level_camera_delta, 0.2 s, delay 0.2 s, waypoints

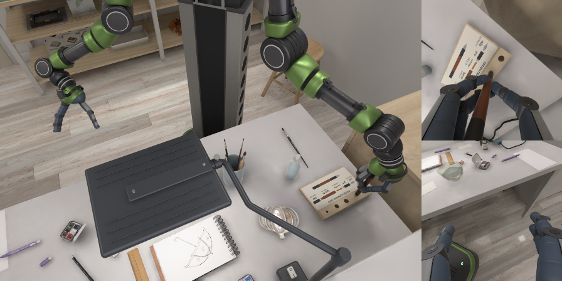R -527 828 701, 7 67 -74, -100 3 -7, 126, tips 0 -75 146, 12 74 147, -12 74 147. L 462 826 429, -11 99 1, 82 10 -57, 0, tips 0 6 145, 12 -14 146, -12 0 143. Base. Camera 922, -2 80 60, 100 3 0

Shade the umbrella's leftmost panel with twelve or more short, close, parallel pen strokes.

R500500500 L495475498500500501501t500490495i500512496m500501499 B499500500
